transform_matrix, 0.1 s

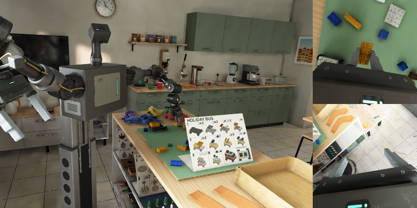R 456 -672 490, 49 27 -83, 40 -91 -6, 110. L 328 607 98, 19 26 -94, 81 -58 0, 31. Base. Camera 975 -1013 702, -45 85 -26, 88 48 5
right matrix: 0.775 0.405 0.486 0.456 0.308 -0.913 0.269 -0.672 0.552 -0.059 -0.832 0.490; gripper: 0.110
left matrix: 0.549 0.813 0.193 0.328 0.769 -0.582 0.265 0.607 0.328 0.003 -0.945 0.098; gripper: 0.031
base: 0.000 0.000 0.000

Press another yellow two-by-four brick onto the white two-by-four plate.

left matrix: 0.576 0.792 0.202 0.269 0.749 -0.610 0.258 0.604 0.328 0.003 -0.945 0.098; gripper: 0.000
